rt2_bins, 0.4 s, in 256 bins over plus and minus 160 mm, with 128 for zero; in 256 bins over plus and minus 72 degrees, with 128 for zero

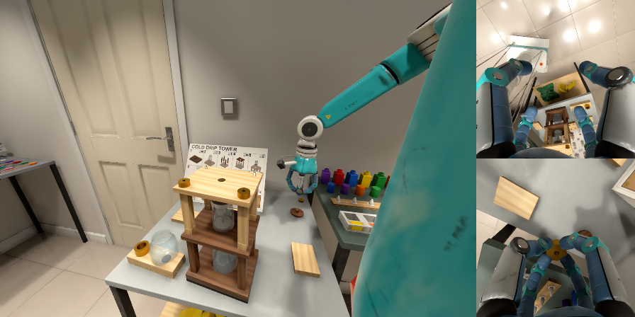R 280 -572 196, 1 0 -100, 22 -97 0, 18, tips 0 -14 123, 16 0 122, 0 18 123, -16 0 123. L 307 319 527, 0 0 -100, 63 77 0, 77, tips 0 45 123, 45 0 123, 0 -46 123, -46 0 123. Base. Head -50 20. Camera 136 -72 485, 61 -72 -34, -77 -64 0

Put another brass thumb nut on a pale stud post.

0 144 176 178 128 128 186 248 128 128 128 128 128 129 128 128 129 127 128 129 128 128 128 128 128 128 98 128 128 128 128 128 128 128 128 128 128 128 128 128 128 128 128 128
